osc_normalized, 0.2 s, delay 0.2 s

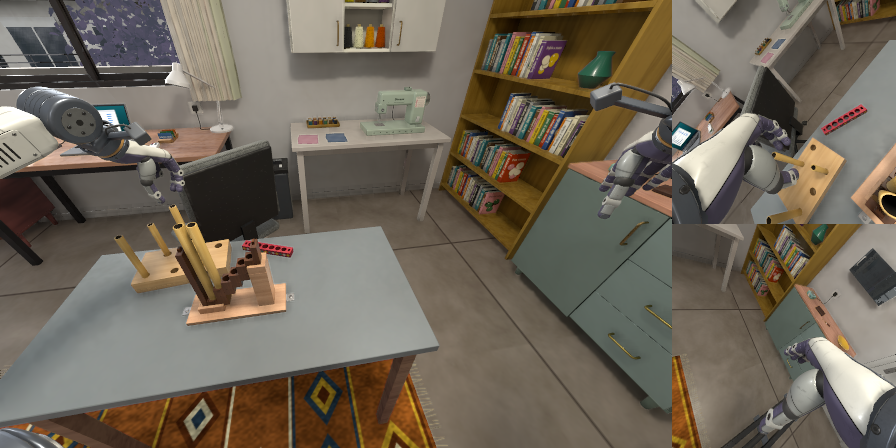R 625 -369 1121, 0 0 -100, 87 -50 0, 96, tips 15 -12 123, 21 106 124, 4 106 125, -13 107 122, -28 104 102. L 530 526 1062, 0 2 -100, -100 -8 0, 37, tips 15 -21 125, 24 -72 125, 6 -73 125, -10 -40 66, -21 -39 59. Base. Camera 134 21 1361, 77 19 -61, 24 -97 0

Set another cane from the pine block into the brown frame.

[0.000, 0.000, 0.000, 0.000, 0.000, 0.000, -1.00, 0.000, 0.000, 0.000, 0.000, 0.000, 0.000, 0.000, 0.000, 0.000, 0.000, 0.000, 0.000, 0.000, 0.000, 0.000, 0.130, 0.177, -0.141, -0.020, 0.004, -0.002, 0.23, 0.000, 0.000, 0.000, 0.000, 0.000, 0.000, 0.000, 0.000, 0.000, 0.000, 0.000, 0.000, 0.000, 0.000, 0.000, 0.000, 0.000, 0.000]
